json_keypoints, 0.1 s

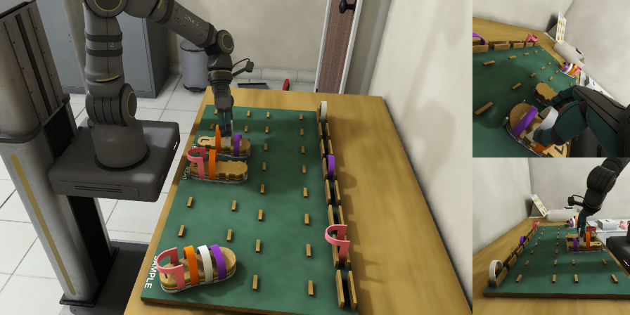R 346 58 98, 14 0 -99, 0 -100 0, 47, tips 13 10 104, 18 69 105, 3 69 105. Base. Camera 448 -790 650, -8 79 -61, 99 10 1
{"arm": {"points": [328.9, 58.5, 216.9, 346.2, 91.5, 98.1, 346.1, 24.7, 98.3], "thumb": [13.0, 9.5, 104.4], "index": [17.7, 68.7, 104.9], "middle": [3.4, 69.1, 105.0]}, "base": [0.0, 0.0, 0.000]}

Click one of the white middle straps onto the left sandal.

{"arm": {"points": [329.3, 59.2, 215.6, 345.6, 91.2, 96.6, 345.4, 26.2, 96.8], "thumb": [13.0, 10.9, 104.3], "index": [17.7, 68.0, 104.9], "middle": [3.4, 68.5, 105.0]}, "base": [-0.1, -0.1, 0.000]}
